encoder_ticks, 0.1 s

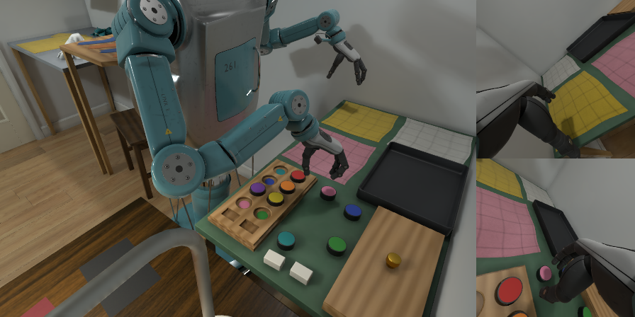R joints 45 31 -63 120 24 -78 42, 429 -55 80, 0 -1 -100, 87 49 0, 51, tips 15 14 125, 21 80 126, 4 80 125. L joints -24 40 45 130 58 -78 0, 333 460 144, 0 0 -100, -100 0 0, 96, tips 15 12 123, 21 -106 124, 4 -106 125. Torso joints 291. Base. Camera 554 -647 552, -43 67 -60, 84 54 -1
2559,2398,1330,3417,2316,1158,2531,51,15,14,125,21,80,126,4,80,125,1770,2503,2565,3529,2702,1157,2047,96,15,12,123,21,-106,124,4,-106,125,291,0,0,2048

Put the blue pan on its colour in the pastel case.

2609,2419,1335,3338,2430,1256,2399,52,15,14,125,21,81,126,4,80,125,1770,2503,2564,3529,2702,1157,2047,96,15,12,123,21,-106,124,4,-106,125,291,0,0,2048
